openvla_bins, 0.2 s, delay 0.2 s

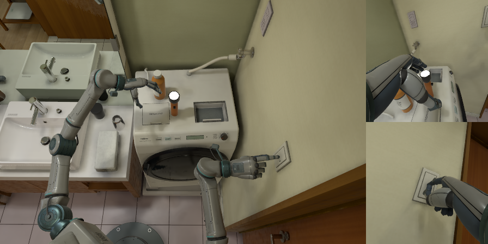R 304 146 919, 88 0 47, 47 -17 -87, 0, tips 32 78 94, 28 108 116, 5 29 74, -8 26 68, -19 28 64. L -148 -106 1113, 47 64 60, -81 59 0, 93, tips 15 7 122, 21 -101 120, 4 -101 123, -12 -103 120, -28 -99 100. Camera 1189, 2 -46 -89

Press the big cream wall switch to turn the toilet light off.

117 128 127 128 126 129 0 128 128 128 129 129 127 128 128 128 128 128 128 128 128 128 128 128 128 128 128 128 255 128 128 128 128 128 128 128 128 128 128 128 128 128 128 128
